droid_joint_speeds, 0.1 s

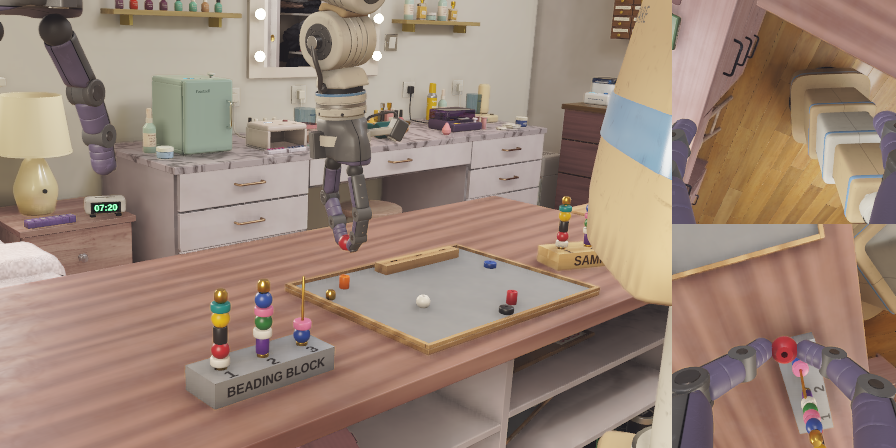R joints 103 17 -117 87 -72 15 24, 411 -208 151, -6 -6 -100, -71 70 0, 15, tips 0 -16 146, 0 16 146. L joints 124 23 -122 78 -80 34 -131, 454 281 307, 0 0 -100, 0 -100 0, 126, tips 0 75 146, 0 -74 147. Torso joints 630. Base. Camera 95 687 410, 34 -91 -25, -93 -36 4

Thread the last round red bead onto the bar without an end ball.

[-0.04, -0.68, -0.09, -0.86, -0.06, 0.36, -0.42, 1.00, 0.000, 0.000, 0.000, 0.000, 0.000, 0.000, 0.00, 0.00, 0.00, 0.00, 0.00, 0.00, 0.00, 0.00, 0.000, 0.000, 0.000, 0.000, 0.000, 0.000, 0.000, 0.000, 0.000, 0.00]
